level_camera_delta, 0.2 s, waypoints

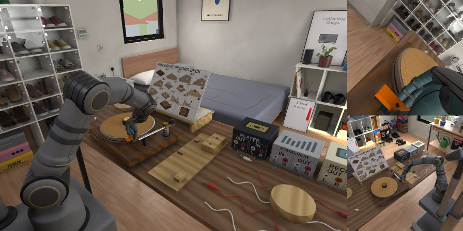R -196 501 812, -1 100 0, -70 -1 71, 15, tips 13 26 104, 17 54 105, 3 54 105. Base. Camera 1417, -1 44 90, 100 2 0

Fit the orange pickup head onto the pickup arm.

R501506499500500500485t502516495i500490497m500494498 B500500500
